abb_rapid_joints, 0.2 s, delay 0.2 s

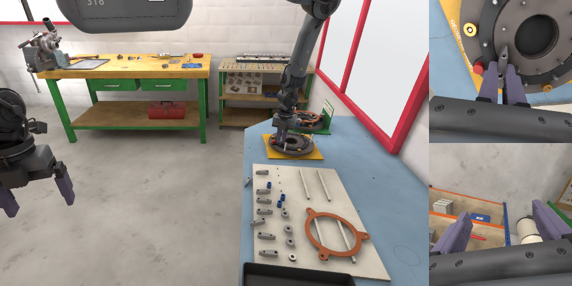R joints 65 56 -95 126 -76 -26 157, 307 -243 259, 0 0 -100, 0 100 0, 94. L joints 1 80 -108 86 17 -6 49, -50 569 57, 0 0 -100, 68 74 0, 13. Torso joints 618. Base. Camera 753 -5 613, -82 25 -52, 30 95 -1
T_ROB_R: MoveAbsJ [64.6,56.1,-94.8,125.6,-76.4,-26.4,156.9], vmax, fine, tool0;
T_ROB_R: g_MoveTo 94.0;
T_ROB_L: MoveAbsJ [0.7,79.8,-107.6,85.7,16.9,-5.9,48.7], vmax, fine, tool0;
T_ROB_L: g_MoveTo 13.3;
Set_torso [617.8];
Set_base [0.0,0.0,0.0];

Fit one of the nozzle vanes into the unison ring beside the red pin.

T_ROB_L: MoveAbsJ [0.7,79.7,-107.6,85.6,16.8,-6.0,48.8], vmax, fine, tool0;
T_ROB_L: g_MoveTo 28.3;
Set_base [-0.1,0.1,0.0];
